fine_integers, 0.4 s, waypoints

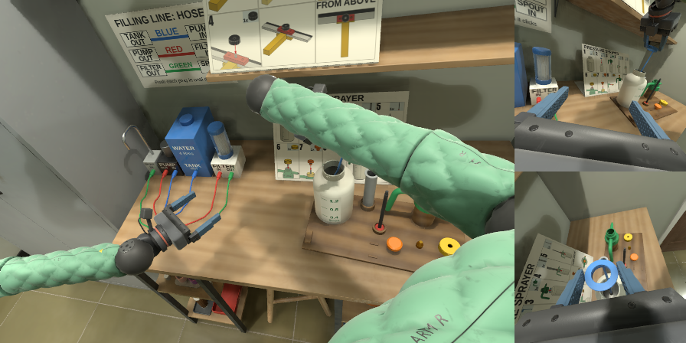R 824 -325 337, 24 -69 -68, -96 -27 -6, 58. L 638 9 208, 88 -46 -10, -47 -88 1, 110. Base. Camera 276 -404 842, 59 35 -73, 31 -93 -19
82429,-32544,33672,20051,-15552,9207,5771,63791,879,20770,20556,-5001,18521,11000,0,0,0

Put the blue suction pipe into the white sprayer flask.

82422,-30549,26700,18843,-14212,10141,4781,63727,892,20830,20556,-5022,18524,11000,-8,-2,4
